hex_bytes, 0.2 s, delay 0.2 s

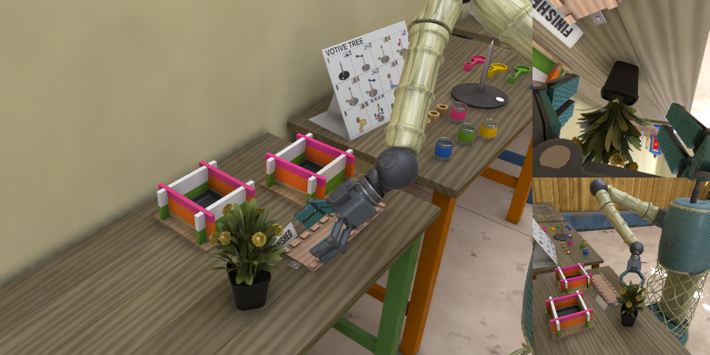R 95 767 887, -73 66 -17, 22 0 -97, 104. Base. Camera 911, 0 57 82, 100 0 0

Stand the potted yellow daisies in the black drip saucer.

7FA80785C800800800120800800800
